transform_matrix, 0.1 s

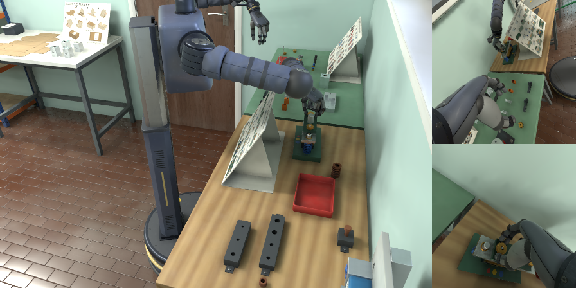R 540 -94 932, 0 0 -100, 85 -53 0, 28, tips 15 25 124, 23 68 126, 6 68 125, -10 40 63, -21 40 56. L 418 400 1093, 0 0 -100, -33 94 0, 57, tips 15 -11 124, 24 -82 125, 6 -83 126, -10 -40 66, -21 -40 59. Base. Camera -6 -1329 1672, 9 82 -56, 99 -13 -4
right matrix: 0.528 0.849 -0.002 0.540 0.849 -0.528 0.000 -0.094 -0.001 -0.002 -1.000 0.932; gripper: 0.028; thumb: 0.015 0.025 0.124; index: 0.023 0.068 0.126; middle: 0.006 0.068 0.125; ring: -0.010 0.040 0.063; little: -0.021 0.040 0.056
left matrix: -0.944 -0.330 0.001 0.418 -0.330 0.944 -0.003 0.400 0.000 -0.003 -1.000 1.093; gripper: 0.057; thumb: 0.015 -0.011 0.124; index: 0.024 -0.082 0.125; middle: 0.006 -0.083 0.126; ring: -0.010 -0.040 0.066; little: -0.021 -0.040 0.059
base: 0.000 0.000 0.000

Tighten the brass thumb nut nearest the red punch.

right matrix: 0.083 0.997 -0.002 0.540 0.997 -0.083 -0.001 -0.094 -0.001 -0.002 -1.000 0.933; gripper: 0.027; thumb: 0.016 0.026 0.124; middle: 0.007 0.068 0.125; ring: -0.010 0.040 0.065; little: -0.022 0.040 0.057
left matrix: -0.944 -0.330 0.002 0.417 -0.330 0.944 -0.001 0.399 -0.001 -0.002 -1.000 1.094; gripper: 0.056; ring: -0.010 -0.040 0.065
